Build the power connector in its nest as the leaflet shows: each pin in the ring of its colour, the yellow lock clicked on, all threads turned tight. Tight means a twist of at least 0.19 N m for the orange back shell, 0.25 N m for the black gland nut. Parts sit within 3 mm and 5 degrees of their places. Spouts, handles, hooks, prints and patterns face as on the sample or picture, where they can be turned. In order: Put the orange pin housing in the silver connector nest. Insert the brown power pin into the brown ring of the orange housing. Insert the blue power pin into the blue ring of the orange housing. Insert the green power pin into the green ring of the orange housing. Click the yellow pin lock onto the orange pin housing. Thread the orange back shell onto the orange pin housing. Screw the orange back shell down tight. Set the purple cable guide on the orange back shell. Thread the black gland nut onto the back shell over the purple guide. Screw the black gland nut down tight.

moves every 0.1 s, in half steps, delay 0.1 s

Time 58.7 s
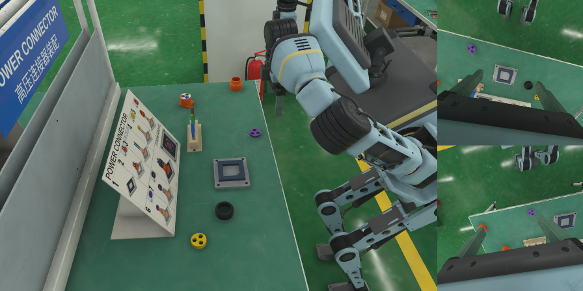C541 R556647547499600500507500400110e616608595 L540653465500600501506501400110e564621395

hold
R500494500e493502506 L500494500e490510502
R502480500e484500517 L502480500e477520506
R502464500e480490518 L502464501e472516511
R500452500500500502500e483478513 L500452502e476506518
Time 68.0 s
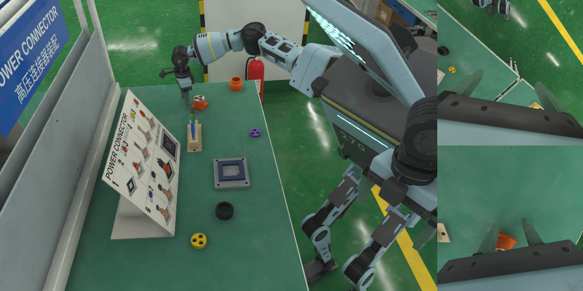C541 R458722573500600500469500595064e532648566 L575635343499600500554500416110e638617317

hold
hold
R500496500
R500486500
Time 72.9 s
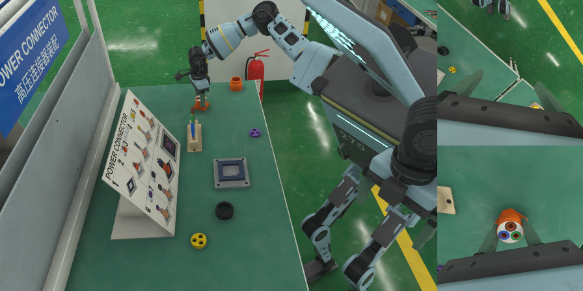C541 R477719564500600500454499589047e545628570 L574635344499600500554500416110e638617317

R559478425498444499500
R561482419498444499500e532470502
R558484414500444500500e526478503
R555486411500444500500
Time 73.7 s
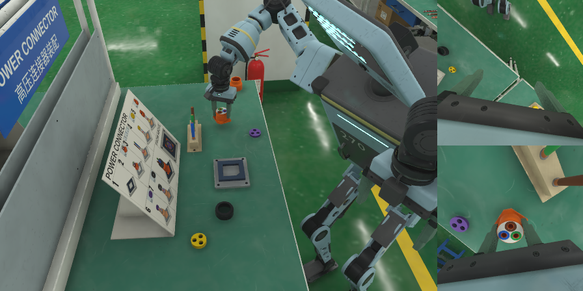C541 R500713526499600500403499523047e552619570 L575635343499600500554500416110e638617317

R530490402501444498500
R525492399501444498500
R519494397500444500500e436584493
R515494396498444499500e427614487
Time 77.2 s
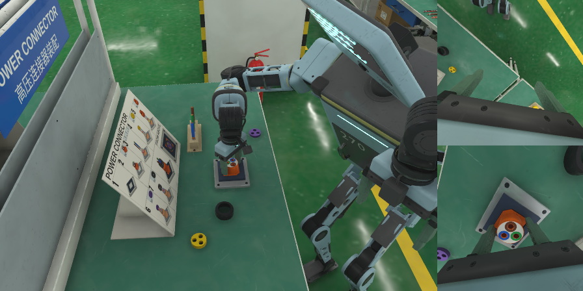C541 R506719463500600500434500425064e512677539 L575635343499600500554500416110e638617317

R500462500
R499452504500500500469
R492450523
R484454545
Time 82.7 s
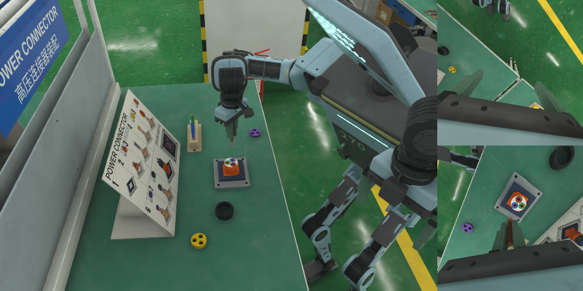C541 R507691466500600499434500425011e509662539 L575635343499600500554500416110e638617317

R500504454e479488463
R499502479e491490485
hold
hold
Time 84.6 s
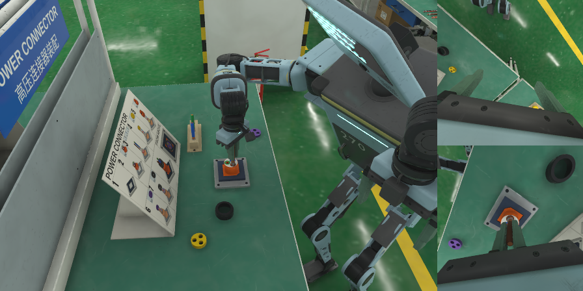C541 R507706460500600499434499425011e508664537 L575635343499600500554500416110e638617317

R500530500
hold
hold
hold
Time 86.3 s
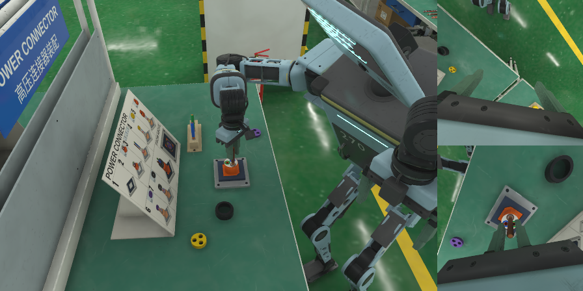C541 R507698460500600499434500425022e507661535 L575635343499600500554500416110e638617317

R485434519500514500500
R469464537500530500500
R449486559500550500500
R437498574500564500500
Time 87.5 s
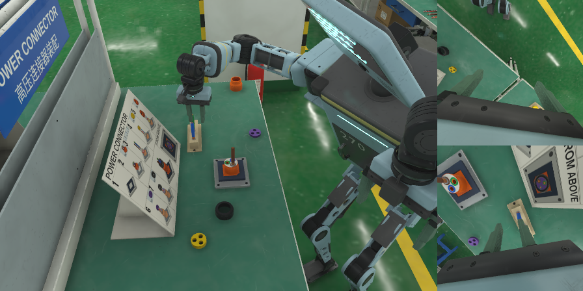C541 R474693500500600499402501520033e522654558 L575635344499600500554500416110e638617317

R488506513
R497508505
hold
hold
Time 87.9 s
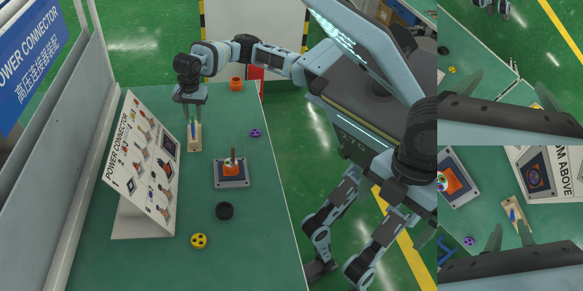C541 R472694502500600500402500520033e523654558 L575635343499600500554500416110e638617317

hold
R494514498
R488532497498500499500
R490558497
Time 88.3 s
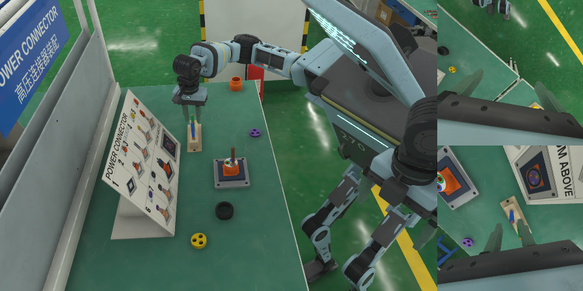C541 R471698501500600499402500520033e523655558 L575635343499600500554500416110e638617317

R496576499
R500564500
R500538500499500502467
R500518500
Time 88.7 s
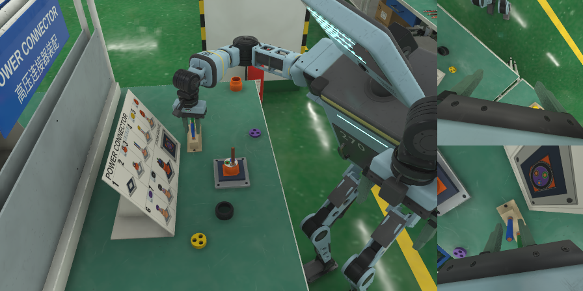C541 R471710501500600499402500520030e523656558 L575635343499600500554500416110e638617317

R500508500
hold
hold
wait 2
R500488500
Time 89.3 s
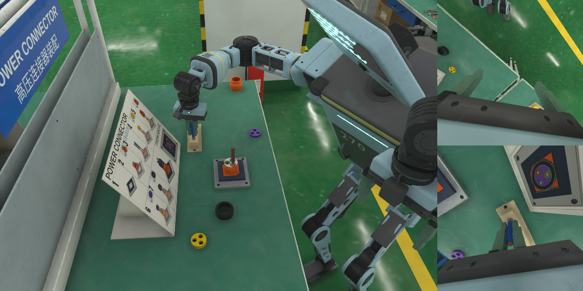C541 R471711501500600499402500520011e523656558 L575635343499600500554500416110e638617317

R500472500
R500450500e496486499
R504436499
R520440489500504500500
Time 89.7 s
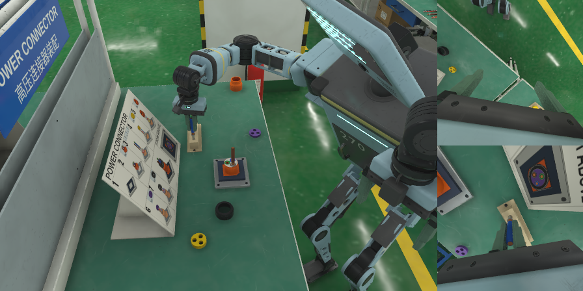C541 R471702501499600498402500520011e523654558 L575635343499600500554500416110e638617317

R540460475501508498500
R560472460501512498500
R576478448500516500500
R581484439500520500500
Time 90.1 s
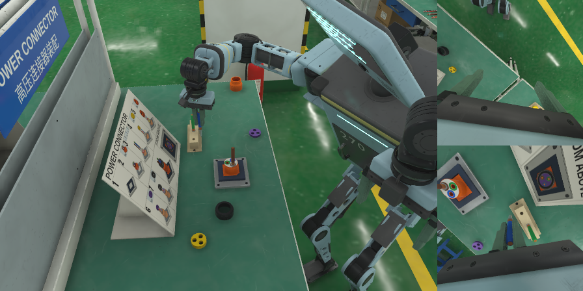C541 R483695493499600499404500528011e523653558 L575635343499600500554500416110e638617317

R578488434501520498500
R571492426501518498500
R566494424500518500500e460506450
R559496427500516500500
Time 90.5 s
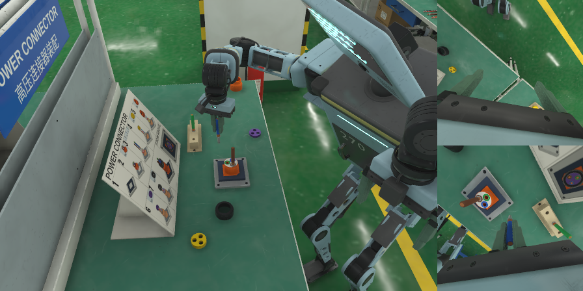C541 R498693478500600499409500542011e516655551 L575635343499600500554500416110e638617317

R552496431500512500500
R537498448
R521498466
R510500486
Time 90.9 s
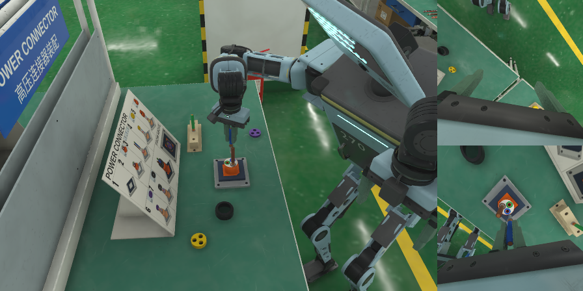C541 R507692466500600499412500547011e510657541 L575635343499600500554500416110e638617317

R503500495
hold
hold
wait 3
R498514499
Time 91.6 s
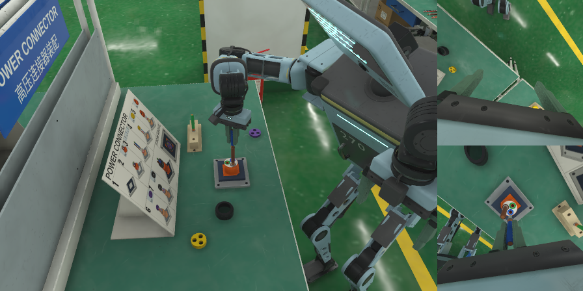C541 R507692465500600499411501546011e509657541 L575635343499600500554500416110e638617317

R496526499
R498530499
R500526500
R500524500
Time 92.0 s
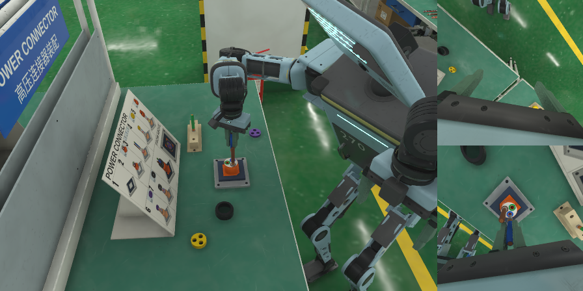C541 R507697465500600499411501547011e510659541 L575635343499600500554500416110e638617317

R500524500
R500528500
R500532500
R500538500
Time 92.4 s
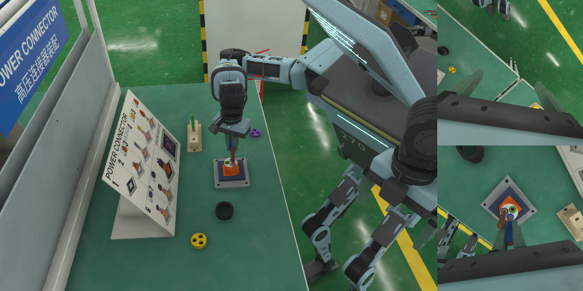C541 R507702465500600499411501546011e510661542 L575635343499600500554500416110e638617317

R500540500
R500536500
R500530500
R500530500
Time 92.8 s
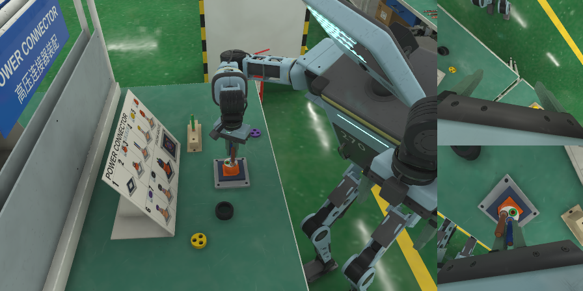C541 R507706465499600498411500547011e511662543 L575635344499600500554501416110e638617317

hold
hold
hold
R500520500
R500510500
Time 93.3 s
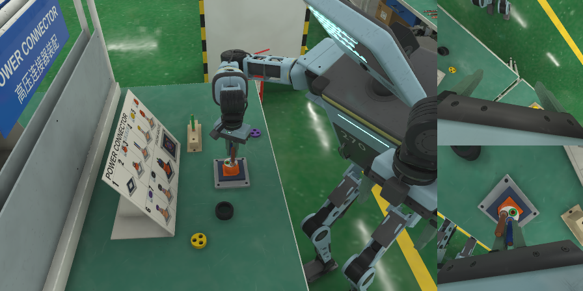C541 R507706465499600498411500547011e511662542 L575635343499600500554501416110e638617317

R500504500
R500500500500500500511
R500500500500500500500
hold
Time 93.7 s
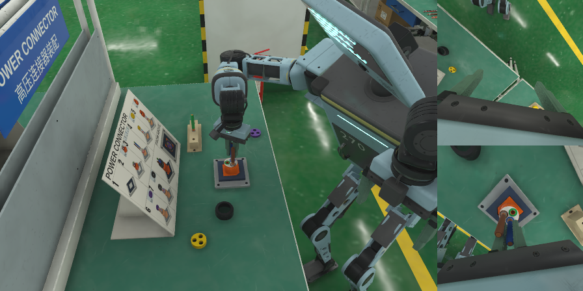C541 R507706465499600498411500546022e511662542 L575635343499600500554500416110e638617317

hold
R500496500
R500480500
R500458500
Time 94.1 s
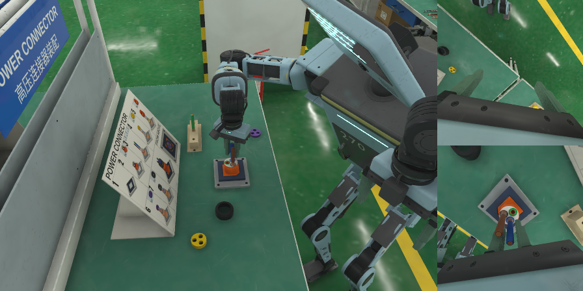C541 R507705465500600498411500546022e511662542 L575635343499600500554500416110e638617317

R500434500502500499500e490474491
R498420501502502499511
R487436517500508500500
R474464536500514500500
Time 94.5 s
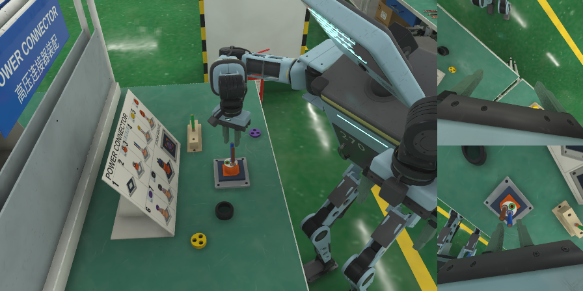C541 R506690467500600499413500549033e510656541 L575635343499600500554500416110e638617317

R457484559500524500500
R447496573500532500500
R444504578501536498500
R444506578501536498500
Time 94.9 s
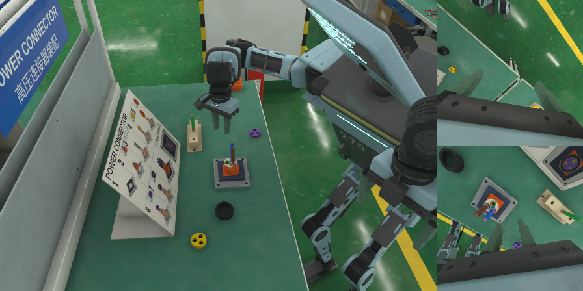C541 R495689481500600499425501566033e517654552 L575635344499600500554500416110e638617317

R443508580500536500500
R443512580499536502500
R442512578500536500500
R444512576500534500500
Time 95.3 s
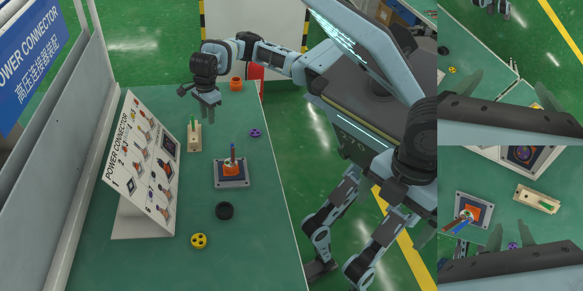C541 R483691498501600499446501584033e526652561 L575635344499600500554500416110e638617317

R447512573500534500500
R453512566502534501500
R465510547502526501500
R478508529500518500500
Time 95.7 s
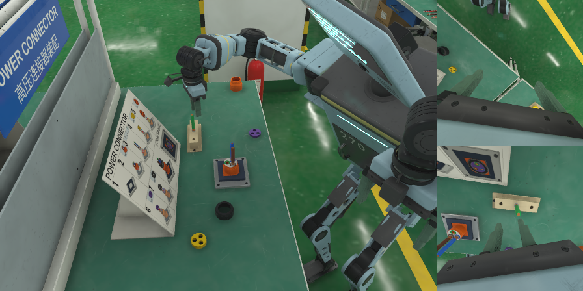C541 R473693512501600499466501594033e529651564 L575635344499600500554500416110e638617317

R490508514
R497508503
hold
hold
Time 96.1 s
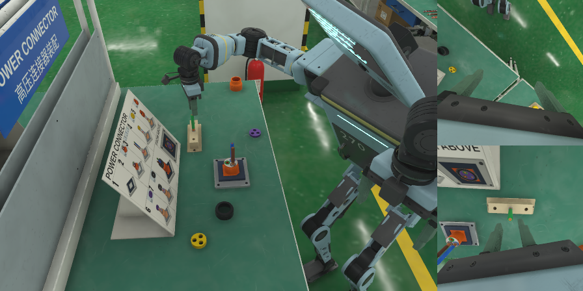C541 R472694514501600499470501595033e529651564 L575635343499600500554500416110e638617317

hold
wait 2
R494514500
R490534499501502502500
R492560500
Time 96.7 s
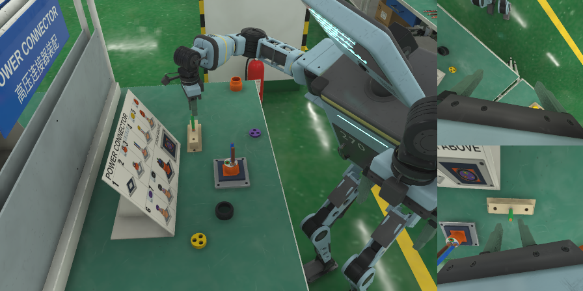C541 R471697514500600499470501595033e529651564 L575635343499600500554500416110e638617317

R496572501500500500500
R499562502
R500540500500500500467
R500520500
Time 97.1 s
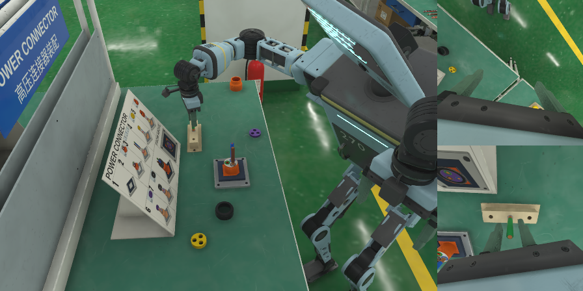C541 R470710514500600499470501595033e529652564 L575635343499600500554500416110e638617317

R500508500
hold
hold
hold
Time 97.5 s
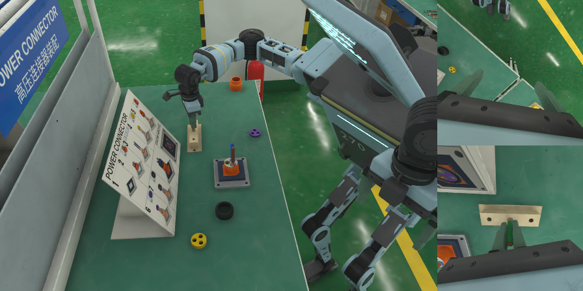C541 R470711514500600500470500595011e529652564 L575635343499600500554500416110e638617317

hold
R500486500
R500470500
R501450498
R503438497
R511444480500502500500
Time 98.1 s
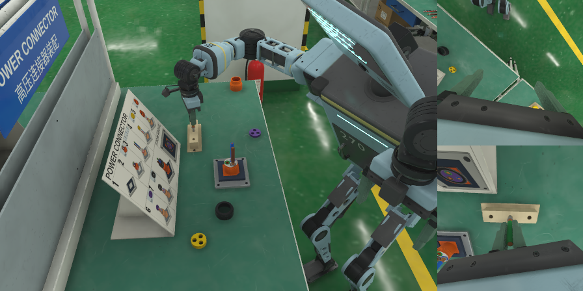C541 R470704514500600499470500596011e529652564 L575635343499600500554500416110e638617317

R525460461500506500500
R537472439500510500500
R547480426501512498500
R551486418501514498500e471508478
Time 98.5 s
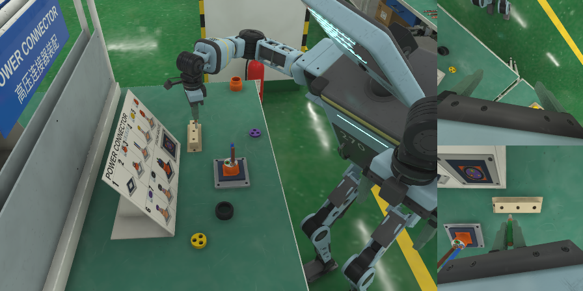C541 R476695504499600499476501597011e526653561 L575635343499600500554500416110e638617317

R551488416500514500500e468504471
R553490417500514500500
R554494415500514500500
R551496416500514500500
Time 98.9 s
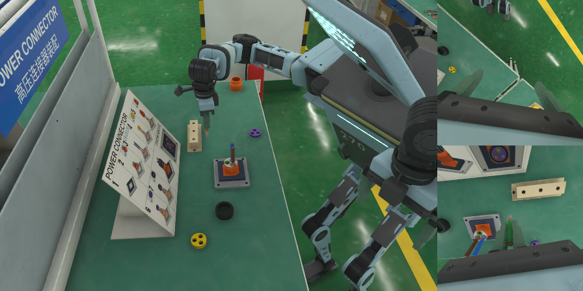C541 R488693486500600499486501599011e518655553 L575635343499600500554500416110e638617317

R551496418500514500500
R550496422500512500500
R544498429500508500500
R532500449e474502458
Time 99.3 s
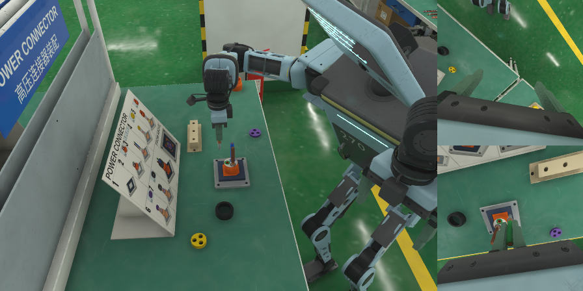C541 R499692468499600499495501600011e509658541 L575635343499600500554500416110e638617317

R520500470
R510498486
hold
hold
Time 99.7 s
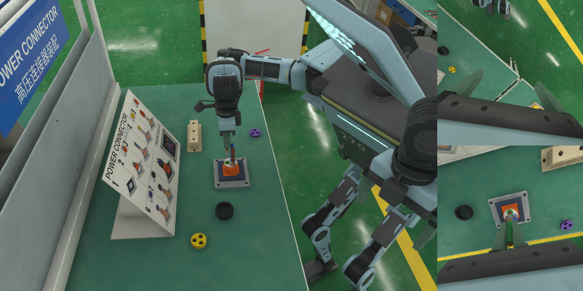C541 R502692462500600499496501600011e507657537 L575635343499600500554500416110e638617317

hold
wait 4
R500516500
R500530500
R500532500501500498500
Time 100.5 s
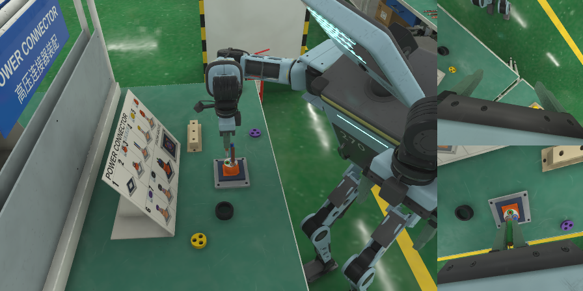C541 R502694462500600499496501600011e508659538 L575635343499600500554500416110e638617317

R500526500
R500524500
R500524500
R500528500
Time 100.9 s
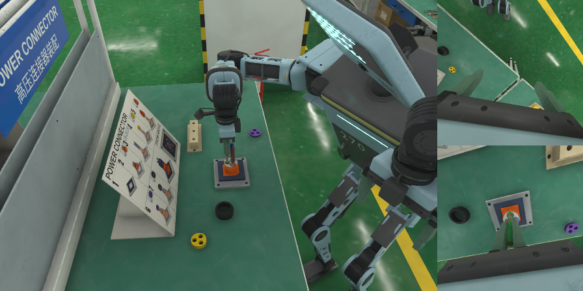C541 R502700462501600499496501600011e508660538 L575635343499600500554500416110e638617317

R500534500
R500540500
R500540500
R500536500
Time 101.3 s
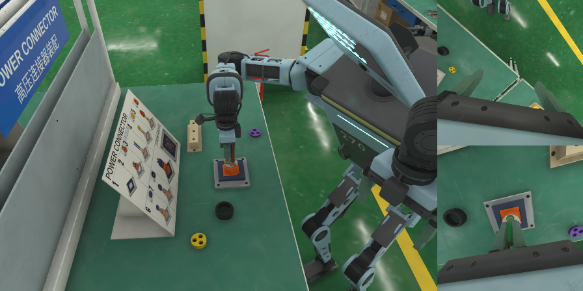C541 R502706462500600499496501600011e509663539 L575635343499600500554500416110e638617317

R500532500
R500534500
hold
hold
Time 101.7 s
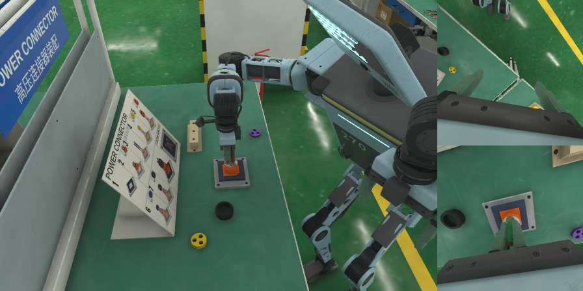C541 R502707462500600499496501600011e509663539 L575635344499600500554501416110e638617317

hold
R500522500
R500512500
R500506500
R500502500500500500511
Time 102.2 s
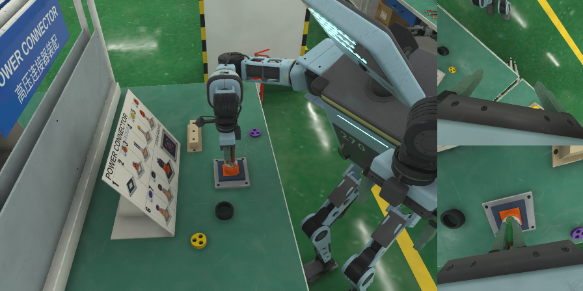C541 R502707462500600499496501600011e509663539 L575635343499600500554500416110e638617317

hold
hold
hold
R500496500
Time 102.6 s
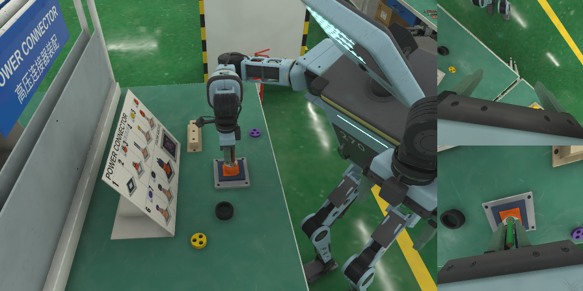C541 R502707462500600499496501600022e509663539 L575635343499600500554500416110e638617317

R500482500
R500462500
R500434500
R499414498500502500540e489468487
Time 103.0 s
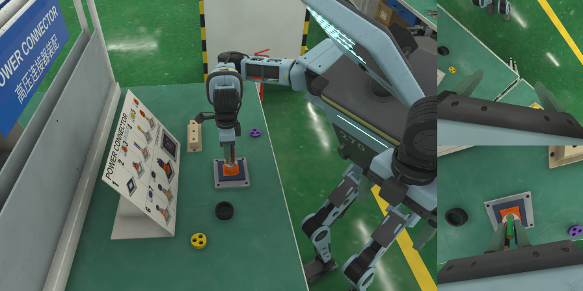C541 R502699463500600499496501600022e508660538 L575635343499600500554500416110e638617317

R493420480500510500540e482462468
R486440459500520500540e476462452
R475476431500532500500e470468432
R466504410502542501500e468482417
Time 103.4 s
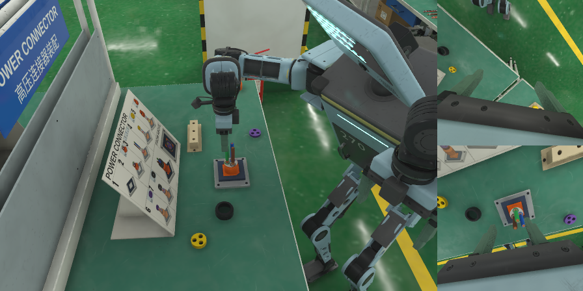C541 R499686454500600499510501599070e503653529 L575635344499600500554500416110e638617317

R463522399502546501500e471496405
R465532400499548502500
R465540400499548502500
R464546401499548502500
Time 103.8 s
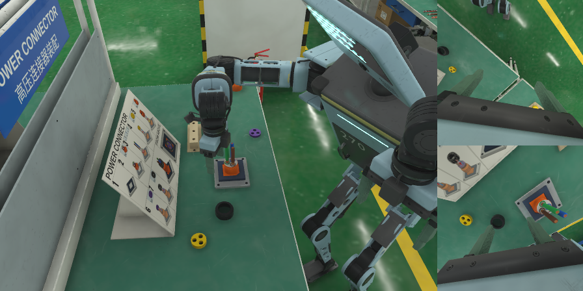C541 R492692433500600500544500590070e498653508 L575635343499600500554500416110e638617317

R464548403498546501500
R465550406498546501500
R467552406498546501500
R467552406499546502500
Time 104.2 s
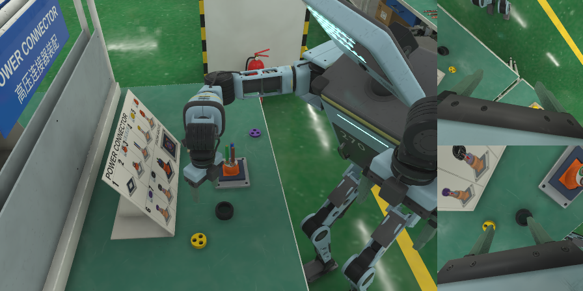C541 R485703412501600499572500570070e499657488 L575635343499600500554500416110e638617317

R466552408499538502500
R470548418498526501500
R479538440498514501500
R485524463
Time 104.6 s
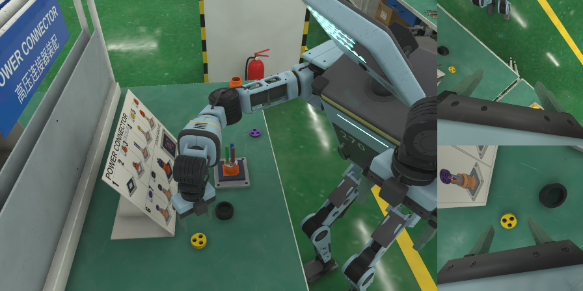C541 R479712395501600499585500553070e504660469 L575635343499600500554500416110e638617317

R493512481
R497506495
hold
hold
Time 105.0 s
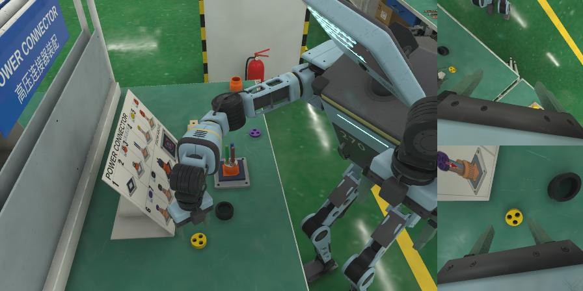C541 R478714393500600499585500553070e505661466 L575635343499600500554500416110e638617317

hold
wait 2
R504512499
R508526500
R512546501
